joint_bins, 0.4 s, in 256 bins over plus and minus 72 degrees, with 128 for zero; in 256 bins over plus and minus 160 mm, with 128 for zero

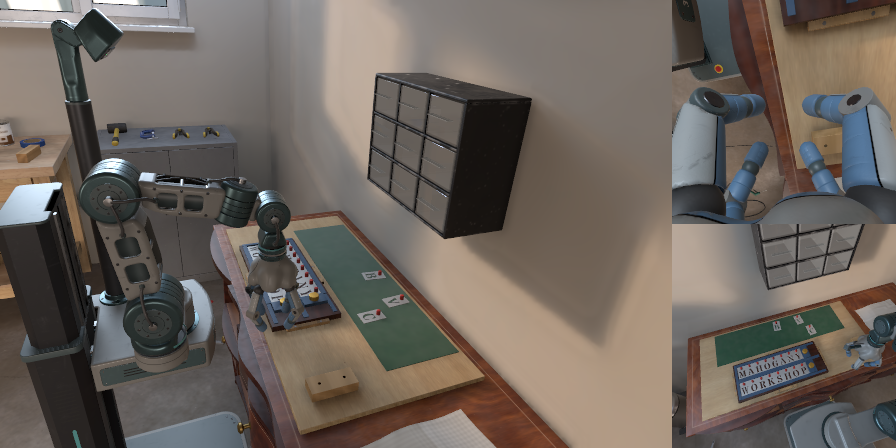R joints 94 -88 -16 126 -1 70 50, 292 -189 149, 1 0 -100, 56 -83 0, 60, tips 0 -40 158, 39 0 158, 0 40 157, -40 0 157. Torso joints 510. Base. Camera 91 -989 775, 36 83 -43, 93 -37 4

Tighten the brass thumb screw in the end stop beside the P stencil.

129 129 128 128 128 129 126 96 128 128 128 128 128 128 128 128 128 128 128 128 128 128 128 128
